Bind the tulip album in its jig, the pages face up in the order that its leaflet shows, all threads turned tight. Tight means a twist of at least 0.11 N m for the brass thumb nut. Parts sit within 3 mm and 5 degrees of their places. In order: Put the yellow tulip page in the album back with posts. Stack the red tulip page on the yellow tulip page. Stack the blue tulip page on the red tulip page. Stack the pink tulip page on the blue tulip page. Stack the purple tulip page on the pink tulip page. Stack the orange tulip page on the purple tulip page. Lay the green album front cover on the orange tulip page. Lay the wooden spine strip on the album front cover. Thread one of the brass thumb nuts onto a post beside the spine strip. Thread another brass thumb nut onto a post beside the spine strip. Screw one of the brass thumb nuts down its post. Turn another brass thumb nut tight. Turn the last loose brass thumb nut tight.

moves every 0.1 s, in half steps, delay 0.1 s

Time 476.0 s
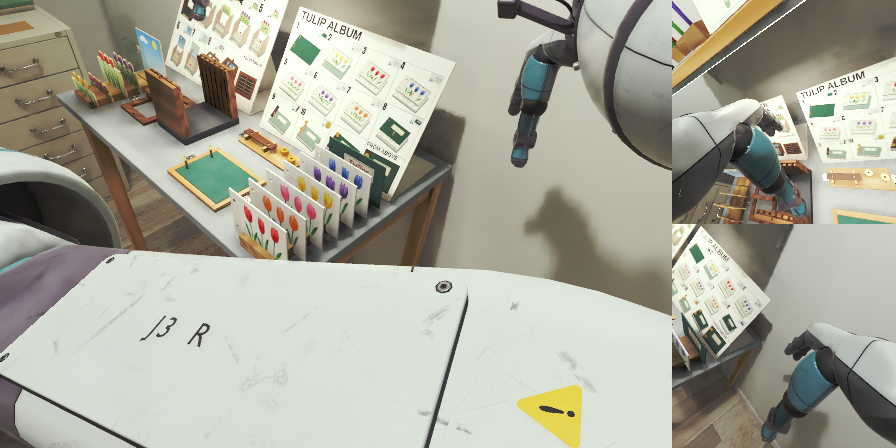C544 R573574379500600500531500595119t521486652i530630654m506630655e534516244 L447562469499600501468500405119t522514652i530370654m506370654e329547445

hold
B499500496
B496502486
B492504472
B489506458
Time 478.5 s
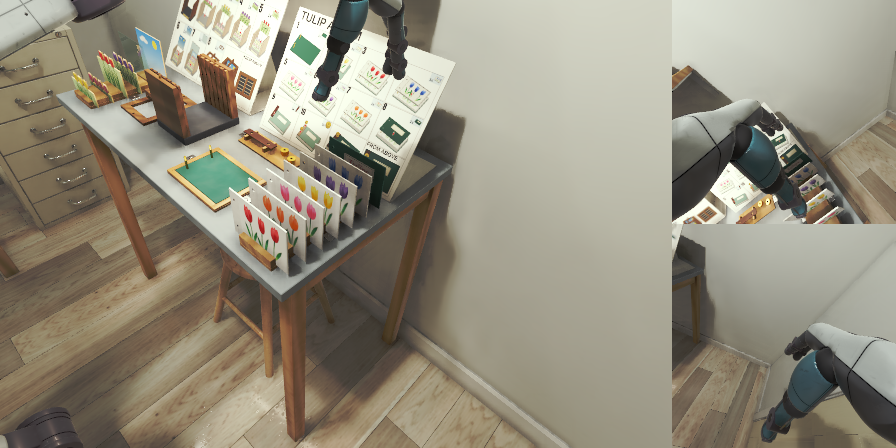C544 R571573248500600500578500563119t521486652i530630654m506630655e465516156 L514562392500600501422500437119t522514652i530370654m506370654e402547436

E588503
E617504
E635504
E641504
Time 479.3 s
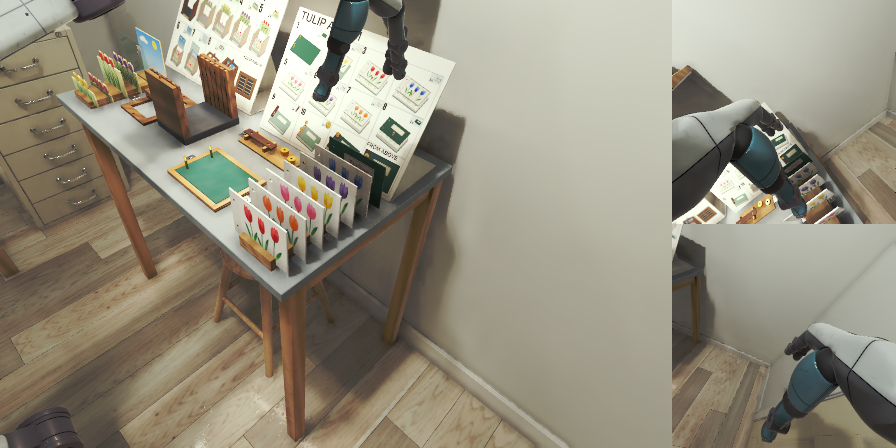C544 R571573248500600500578500563119t521486652i530630654m506630655e465516156 L514562392500600501422500437119t522514652i530370654m506370654e402547436

hold
hold
hold
hold
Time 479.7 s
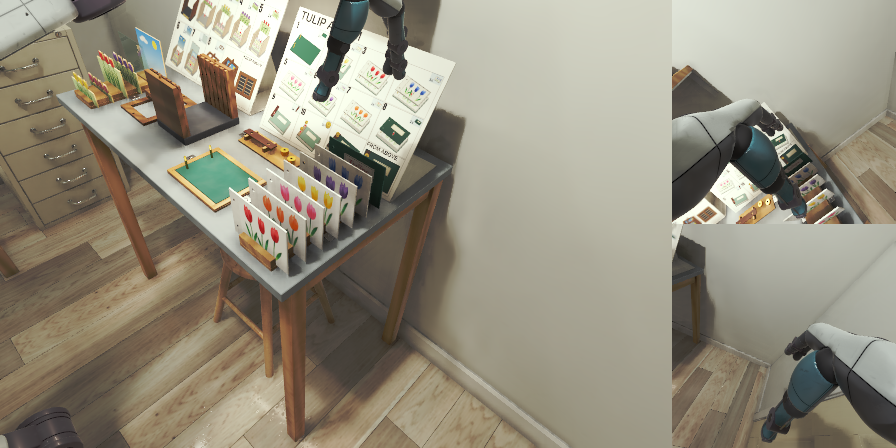C544 R571573248500600500578500563119t521486652i530629654m506630655e465516156 L514562392500600501422500437119t522514652i530370654m506370654e402547436

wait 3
Ri501500500
Ri502500500m501500500
Ri503500500m503500500
hold
Rm502500500
hold
Ri501500500
hold
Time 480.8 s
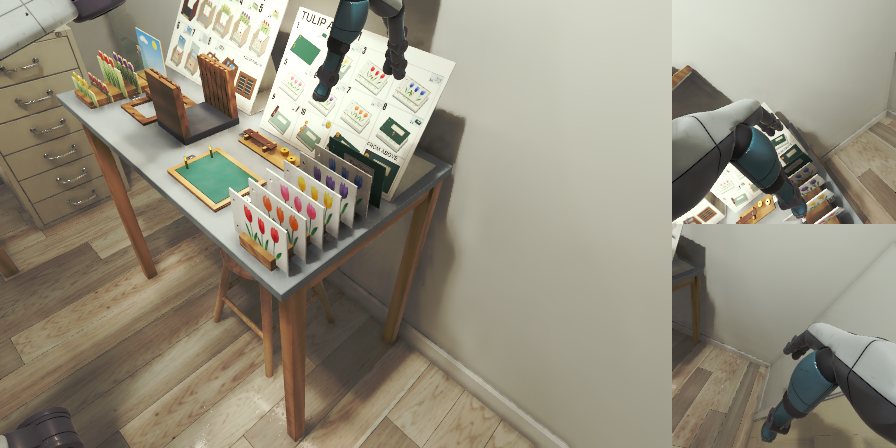C544 R571573248500600500578500563119t521486652i533629654m509630655e465516156 L514562392500600501422500437119t522514652i530370654m506370654e402547436

R497502508t500502501i500495501m500497500 L496502502500504500500
R488504527t500506501i500491501m500494500 L490504507500510500500
R477506549500498500500t500509501i500489500m500491500 L483508512500518500500
R467508566t500511501i500490500m500490500 L474512515500528500500
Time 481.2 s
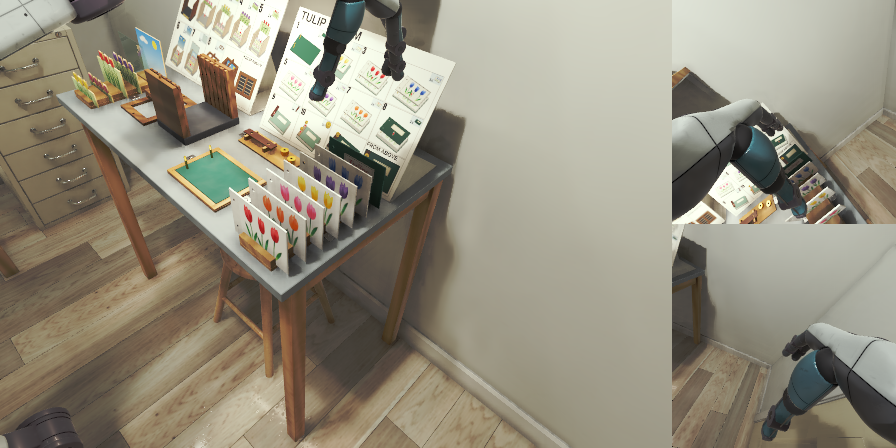C544 R568574253500600500577500563111t521491653i533620655m509624654e466515157 L512563393499600501418500443119t522514652i530370654m506370654e399548438

R467510575500498500500t500511501i500490500m500489500e515476524 L469514520500534500500
R466510578i500490500m500489500e516472528 L467514520497536499500
R465510576502498499500i500489500m500489500e519474529 L465514519497536499500
R465510576t500501498i500489500m500489500e520474531 L465514519499536498500
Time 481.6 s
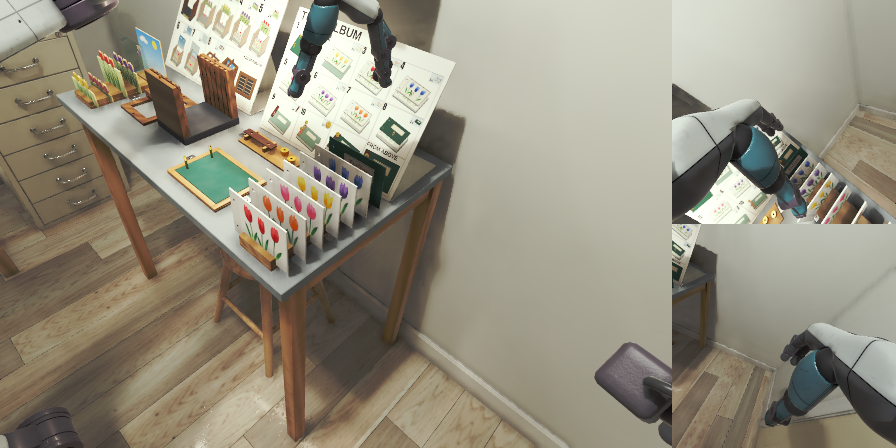C544 R561576270500600499577500564086t522503654i533607655m509611654e470509163 L505566397500600501406500467119t522514652i530370654m506370654e388555444

R464510574502498499500t500504499i500489500m500489500e519470535 L467514519500538500500
R464510574500496500500t500508499i500489500m500489500e519468540 L467516520498538501500
R467510575t500510500i500489500m500489500e521466543 L467514520498536501500
R468510577503498501500t500511500i500489500m500489500e520464548 L467516520498536501500
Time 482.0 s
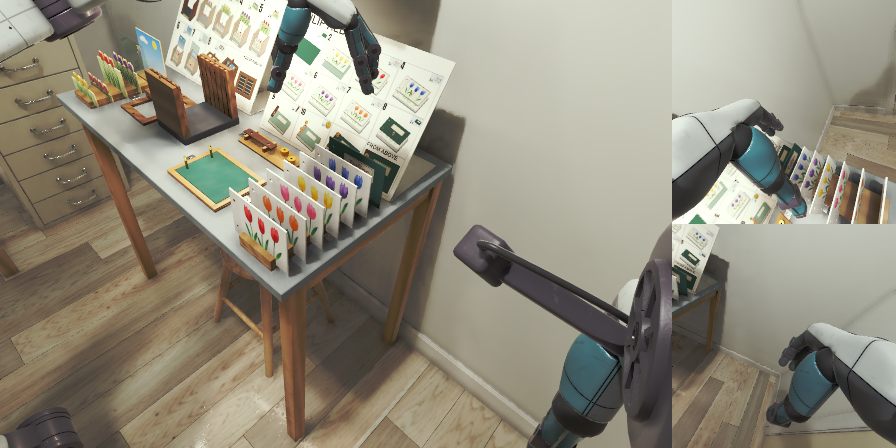C544 R553579286500600499575500566065t522510653i533593655m509597655e475502172 L498570401500600502400500495119t522514652i530370654m506370654e378561447

R465510576t500511500i500489500m500489500 L467514520498536501500
R464510574502498499500t500511500i500489500m500489500 L467516520498536501500
R464510574t500511500i500489500m500489500 L467516520498536501500
R467510575502498499500t500511500i500495500m500489500e514458564 L466516521498536501500e466520508
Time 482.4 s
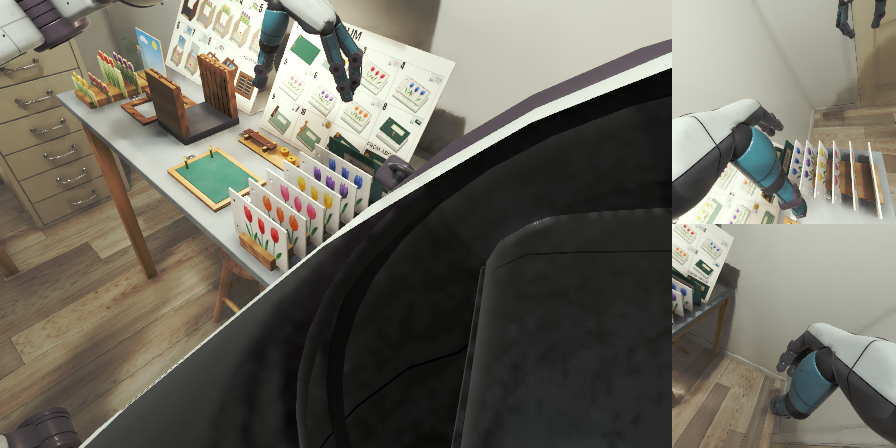C544 R545581302501600500575500567038t522523653i533579655m509583655e478492185 L490573405500600501403500523119t522514652i530370654m506370654e370567450

R465510576502496499500t500511500i500496500m500495500e520468561 L467514520498536501500e470518506
R465510576t500511500m500496500e532492549 L467514520498536501500e476520504
R467510575503498501500i500499500m500499500e538502547 L467516519498536501500e479520502
R468512572503498501500t500502499i500497499m500496499e543512545 L469516520500536500500
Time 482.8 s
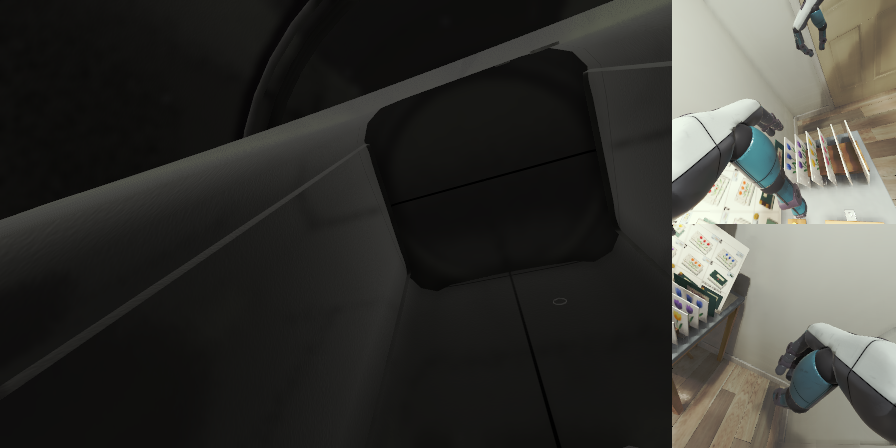C544 R538583319501600500573499568020t522536653i533576655m509576655e484488198 L483576410501600500413500549119t522514652i530370654m506370654e364571451

R465510576t500501500i500499500m500499500e550520542 L467516520500536500500
R465510576502498499500t500503500e545514548 L465516519499536503500
R465510576502496499500t500503500i500499500m500499500e541512554 L467516520499536503500
R465510576t500509498i499496499m500497499e544522553 L466516521501536502500
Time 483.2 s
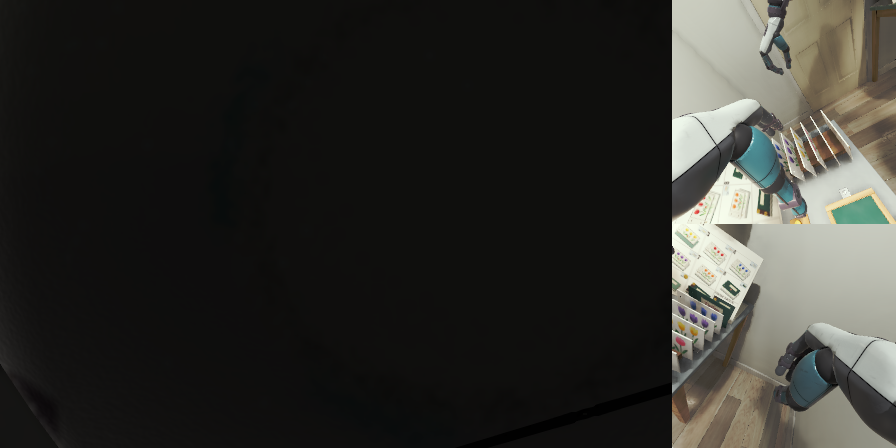C544 R530585335501600501572499569016t522538653i534574655m509575655e494490209 L476580414501600500429501571119t522514652i530370654m506370654e361575451

R466510573t499502500i500501500m500501500e549530553 L465516519501536502500
R466510573503498501500e550532555 L465516519499536503500
R467510575503496501500e547532560 L465516519499536503500
R465512576e545534564 L466518521501536502500
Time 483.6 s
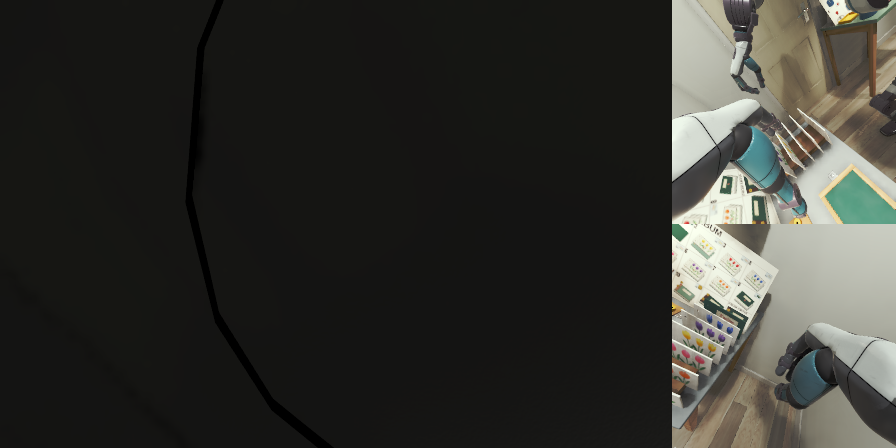C544 R523587352501600501571499570014t521540653i533575655m509575654e504496222 L468583418501600500452501587119t522514652i530370654m506370654e359578451

R465512576502498499500e544538566 L464518522501536502500
R465510576502498499500e542540567 L464518522501536502500
R464510574e539542570 L464516522501536502500
R464512574500496500500e537546571 L465516519501538502500
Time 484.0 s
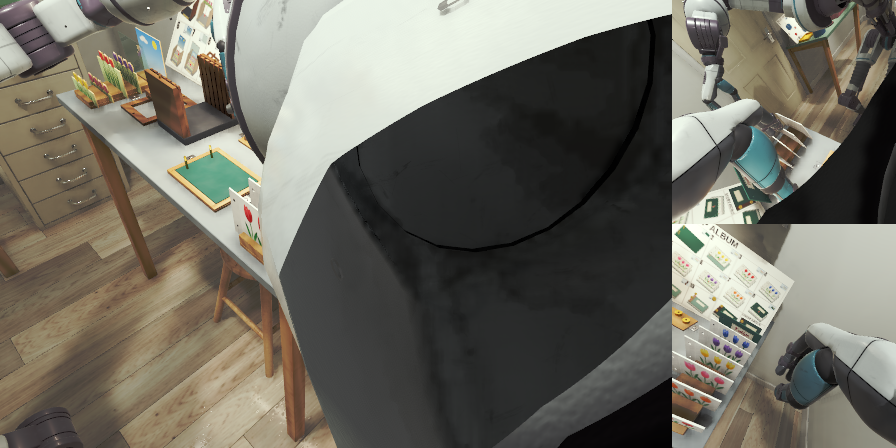C544 R515589368501600501570498571015t521540653i533575655m509575655e513505238 L460587423501600499477501597119t522514652i530370654m506370654e358580451

R467512575e535550572 L465518519502536504500
R467514575502498499500e530550574 L465518519502536504500e494488501
R467520566503498501500e521540569 L464518522501536502500e486474504
R475532548e518542553 L464516522501536502500e486470504
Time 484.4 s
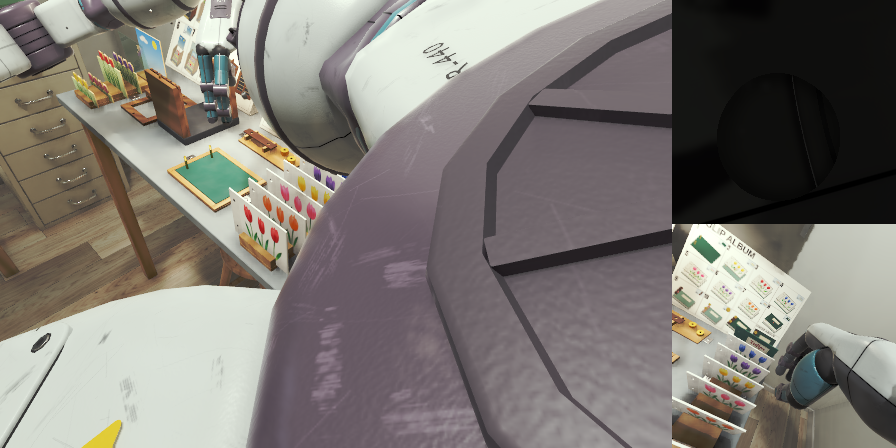C544 R508593384501600501569498572015t521540653i533575655m509576655e519514254 L452591427501600499505501600119t522514652i530370654m506370654e357579451

R485540530502498499500e519546535 L463516520503536501500e488472503
R496542515e516538522 L463514520503536501500e488476503
R498534505 L465514519501538502500e486472502
L465516519501538502500e479448502
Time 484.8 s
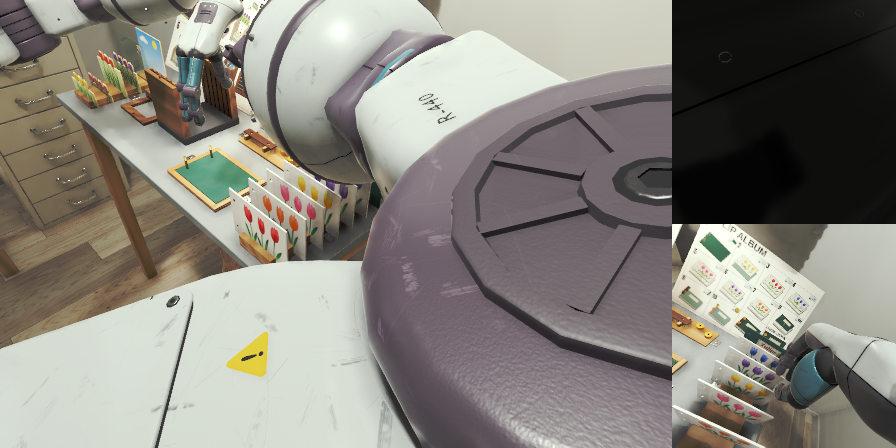C544 R506601388501600502568498573015t521540653i533575655m509576655e522522260 L444594432501600499533500594119t522514652i530370654m506370654e353573452

L465522519503536501500e475436502
R499498498 L465530519503534501500e476440499
L472544516501532502500e484454498
L481558512500526500500e488468498
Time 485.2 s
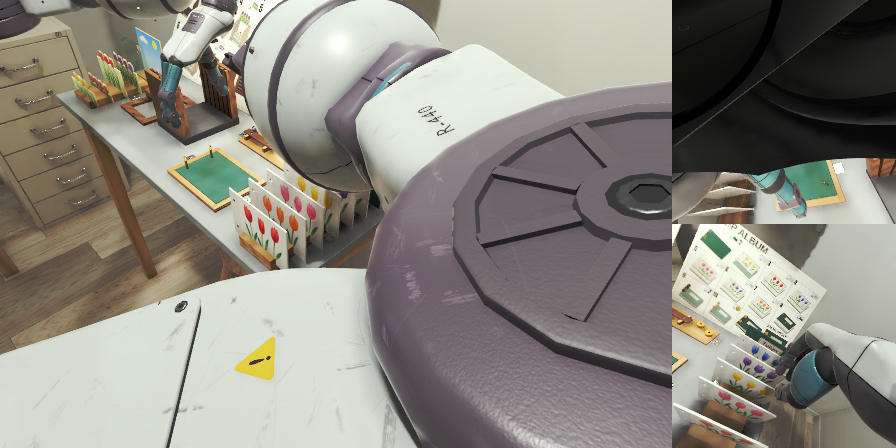C544 R506601388502600502568497573015t521540653i533575655m509576655e522522260 L437601436500600500557500583119t522514652i530370654m506370654e348561452

L488570507501520502500e497484499
L493568505503516501500e500500500
L496562502502512499500e504500500
L498554501500508500500e506494499
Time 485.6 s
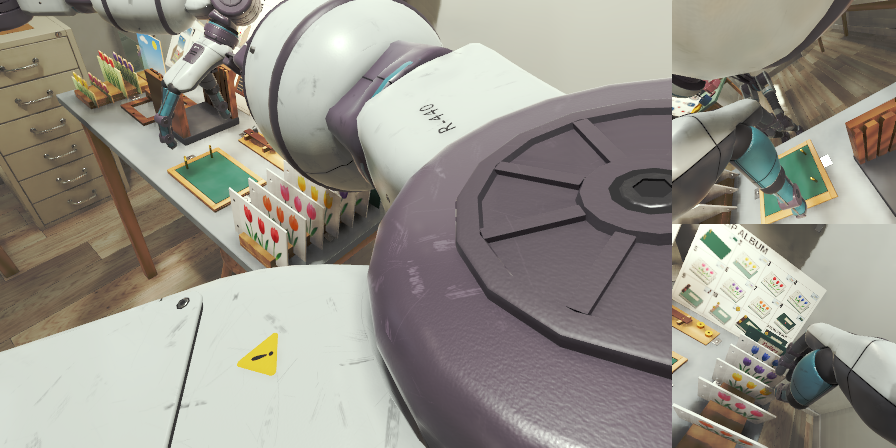C544 R506602388501600502568498573015t521540653i533575655m509576655e522522260 L435616437500600500567500575119t522514652i530370654m506370654e348559452

L501536502500506500500
L500518500
hold
hold
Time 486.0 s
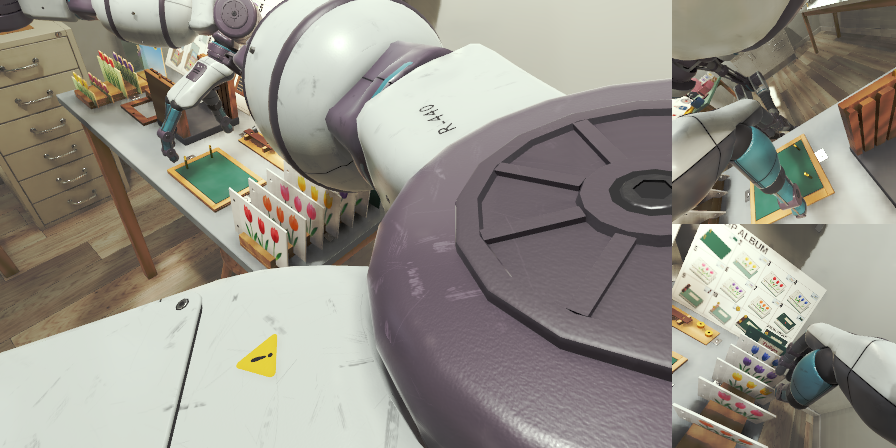C544 R506601388501600502568498573015t521540653i533575655m509576655e522522260 L435621437500600500569500573119t522514652i530370654m506370654e349559452

hold
hold
R501516502498500501500 L501486497506500493500
R499532503e512532508 L504470494514500487500
R498538501498500501500e518552507 L506456489520500481500
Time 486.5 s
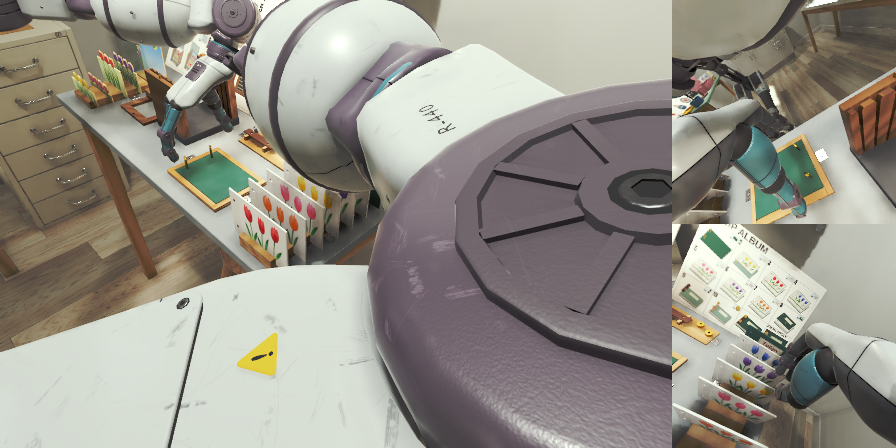C544 R506604388501600501568498573015t521540653i533575655m509576655e523525261 L435619437503600503569496573119t522514652i530370654m506370654e346558452

R500538500499500503500e515544504 L507446486525500476500
R500536500499500503500e508526508 L506440484527502476500
R500532500e505516507 L506440484526502474500
R498530501e505518507 L507442486526500474500
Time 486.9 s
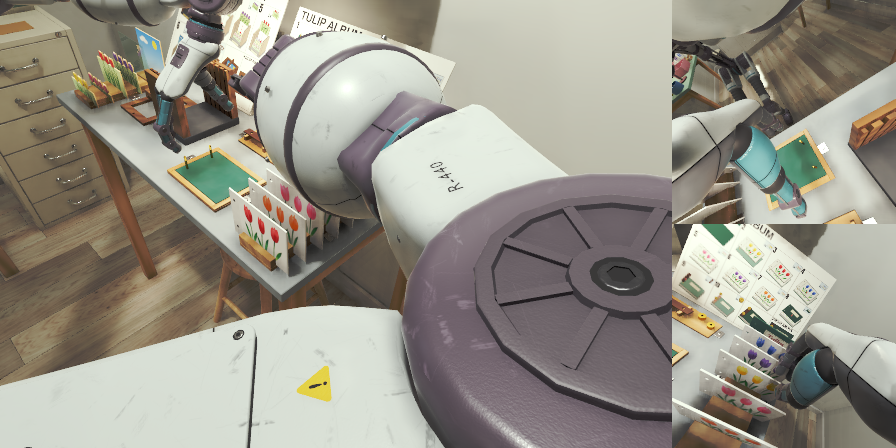C544 R506612388500600500568500573015t521540653i533575655m509576655e526532262 L438607435520595522566470569119t522514652i530370654m506370654e339552451

R498526501t500502500i500498500m500498500e504514505 L507442486526500474500
R500518500t500505500i500495500m500495500 L507444486527500476500
Ri500495500m500496500 L507448486525500476500
Rt500505500i500494500m500496500 L506462489518500481500
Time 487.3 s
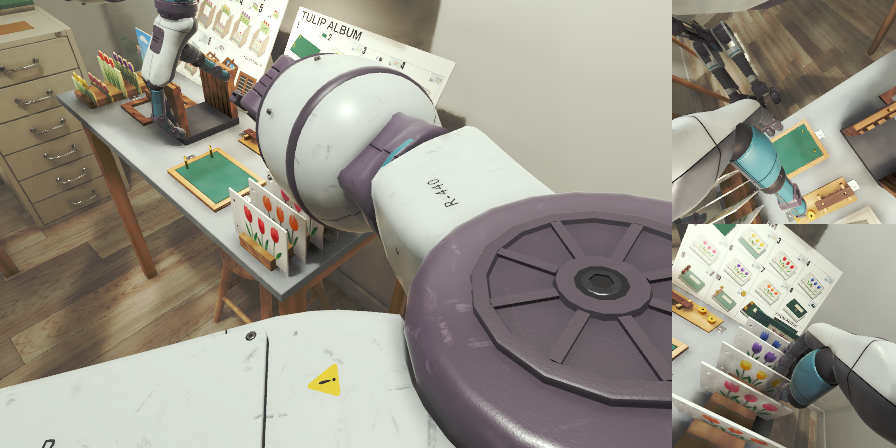C544 R505616388500600500568500573009t521543653i534572655m509572654e526533263 L440594433538583540558445560119t522514652i530370654m506370654e333548450

Rt500504500i500494500m500495500 L504472494512502486500
Rt500504500i500494500 L501486497506500493500
Rt500501500i500498500m500499500
Rt501506498i499497499m500499499
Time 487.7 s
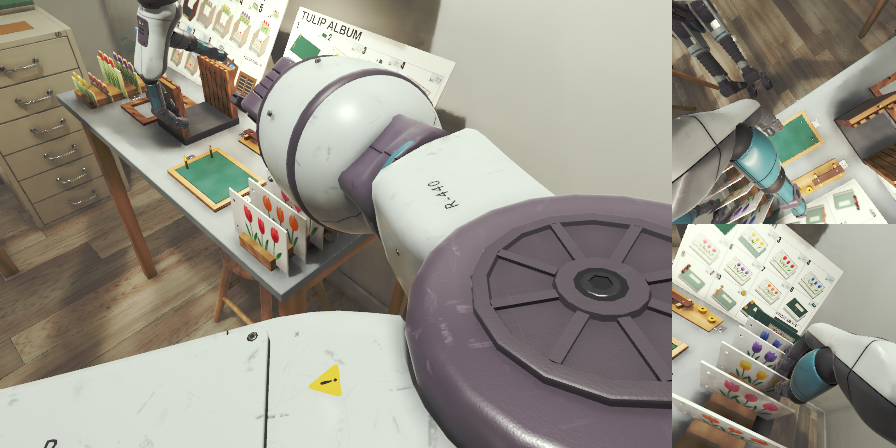C544 R505616389500600500568500573001t521546654i534567656m509567655e526533263 L441589432544576547553435555119t522514652i530370654m506370654e331547449

Rt501512495i499495497m500497497
Rt502516494i498493496m500494496
Rt502514495
R499488498i498492497m499494498
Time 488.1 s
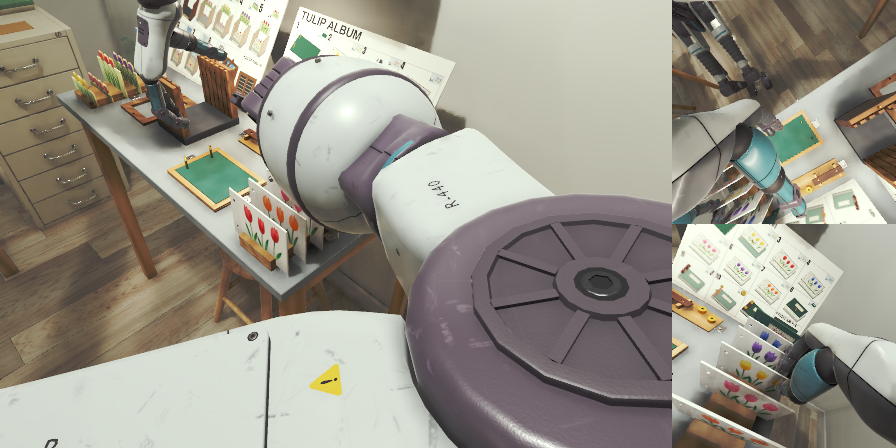C544 R505616389500600500568500573000t522549652i534567654m509567653e526533263 L441589432544577547553436555119t522514652i530370654m506370654e331547449

R500468500
R498450501 L500500500
R497440503498500501500
R497440508495500504500e489472505
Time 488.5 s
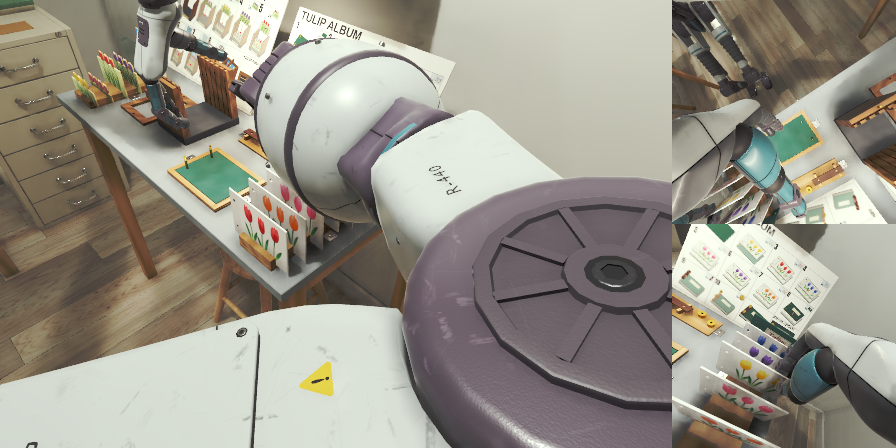C544 R505609389500600500568500573000t521548652i534567654m508567654e524528262 L441589432544577547553436555119t522514652i530370654m506370654e331547449

R495448513492500508500e490480513 Le497492499
R494454516491500508500e497498519
R494454516491500508500e512542523
R493464514491500508500e528596525
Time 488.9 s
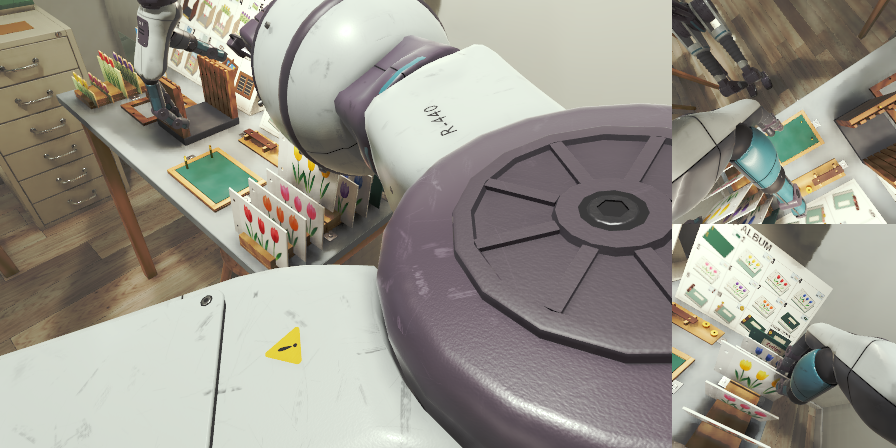C544 R504597391495600495568507573000t521548652i534567654m508567654e524529265 L441589432544577547553436555119t522514652i530370654m506370654e331546449

R499482507e523590523
Re510544509
R500500500500500500500
hold
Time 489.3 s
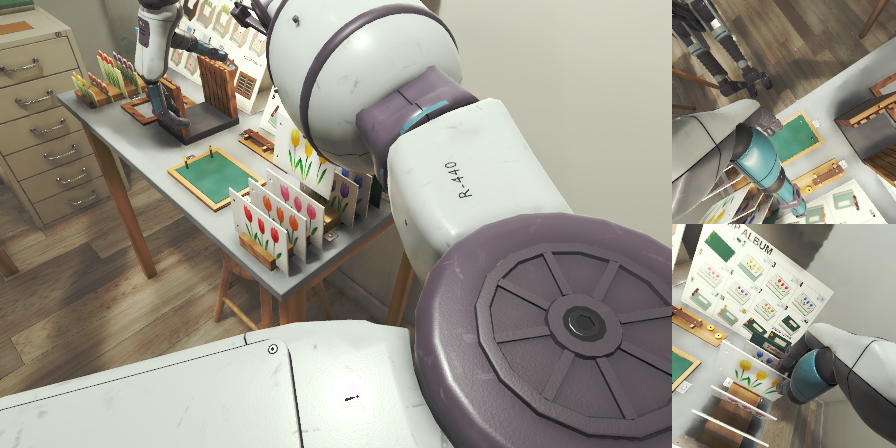C544 R504593392492599491568512572000t521548652i534567654m508567654e527541268 L441589432544577547553436555119t522514652i530370654m506370654e331546449

hold
hold
hold
hold
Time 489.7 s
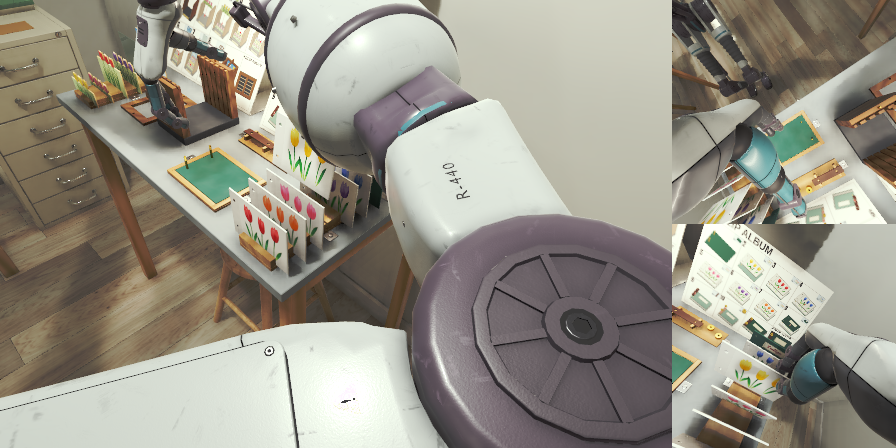C544 R503593392492599491568512572000t521548652i534567654m508567654e527541268 L441589432544577547553436555119t522514652i530370654m506370654e331546449

hold
R500500500
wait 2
R513484490e502500488
R525468476e503498472
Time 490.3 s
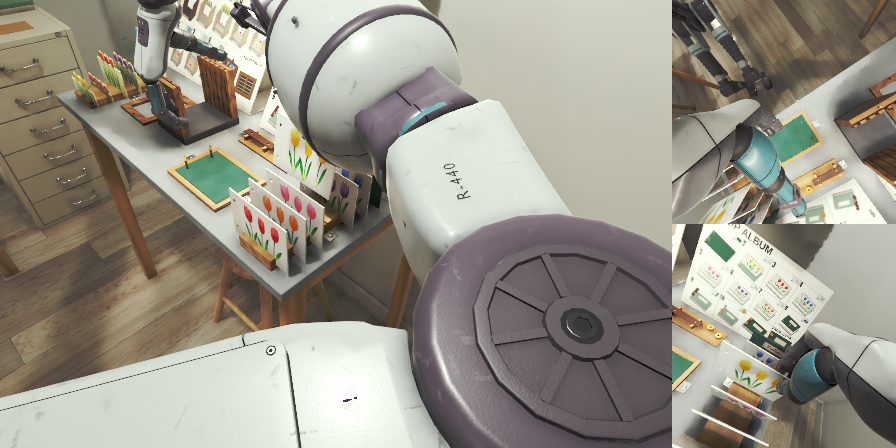C544 R504593392492599491568512572000t521548652i534567654m508567654e528541267 L441589432544577547553436555119t522514652i530370654m506370654e331546449

R533456464e503490457
R535456455500502500500e503490451
R534466438500506500500
R532480421501508497500
